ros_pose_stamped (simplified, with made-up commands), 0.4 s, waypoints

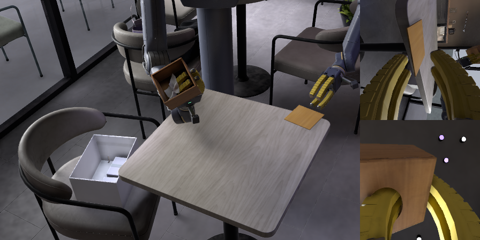R 593 51 314, 34 30 89, -63 77 -2, 2. L 291 444 25, 86 -45 -24, 22 -11 97, 36. Camera 1761 401 1096, -74 -26 -62, -25 96 -10
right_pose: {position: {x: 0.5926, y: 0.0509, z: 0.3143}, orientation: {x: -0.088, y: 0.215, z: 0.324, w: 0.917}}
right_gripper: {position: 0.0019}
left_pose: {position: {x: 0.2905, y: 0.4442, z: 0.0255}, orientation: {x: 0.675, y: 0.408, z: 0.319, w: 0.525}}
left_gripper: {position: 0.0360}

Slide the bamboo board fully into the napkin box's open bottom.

right_pose: {position: {x: 0.5929, y: 0.0508, z: 0.3147}, orientation: {x: -0.089, y: 0.215, z: 0.324, w: 0.917}}
right_gripper: {position: 0.0000}
left_pose: {position: {x: 0.2843, y: 0.4471, z: 0.0032}, orientation: {x: 0.608, y: 0.368, z: 0.365, w: 0.601}}
left_gripper: {position: 0.0350}
